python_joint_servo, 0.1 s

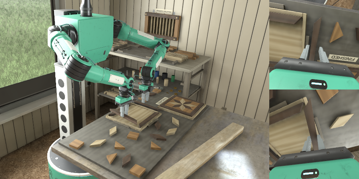R joints 83 31 -116 114 71 -66 -82, 450 -105 800, 0 0 -100, -17 -99 0, 22. L joints 65 45 -100 119 61 -75 77, 427 174 782, 0 -1 -100, 4 100 -1, 35. Torso joints 660. Base. Camera 1193 -1166 1511, -50 78 -39, 83 56 5
right.servo_j([1.443, 0.542, -2.022, 1.987, 1.237, -1.152, -1.434])
right.gripper.move(0.022)
left.servo_j([1.139, 0.791, -1.738, 2.073, 1.063, -1.316, 1.337])
left.gripper.move(0.035)
torso.move(0.660)
base.move(0.000, 0.000, 0.000)

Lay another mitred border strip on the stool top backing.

right.servo_j([1.443, 0.520, -2.039, 1.963, 1.239, -1.133, -1.579])
right.gripper.move(0.017)
left.servo_j([1.144, 0.789, -1.749, 2.069, 1.063, -1.308, 1.366])
